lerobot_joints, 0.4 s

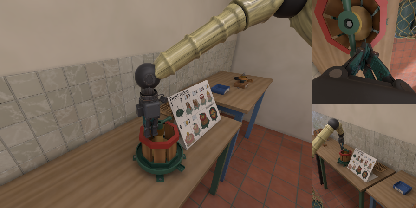R joints 135 3 49 96 140 60 167, 678 147 213, -1 0 -100, -96 27 1, 0. Torso joints 564. Base. Camera 301 408 575, 70 -54 -45, -62 -78 -2
{"j1.pos": 134.8, "j2.pos": 2.6, "j3.pos": 49.3, "j4.pos": 95.7, "j5.pos": 140.1, "j6.pos": 60.0, "j7.pos": 167.1, "grip.pos": 0, "t1.pos": 564.1, "forward.pos": 0.0, "left.pos": 0.0, "turn_left.pos": 0.0}

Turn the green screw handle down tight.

{"j1.pos": 136.2, "j2.pos": 3.9, "j3.pos": 48.9, "j4.pos": 98.5, "j5.pos": 139.6, "j6.pos": 58.6, "j7.pos": 168.0, "grip.pos": 0, "t1.pos": 564.1, "forward.pos": 0.0, "left.pos": 0.0, "turn_left.pos": 0.0}
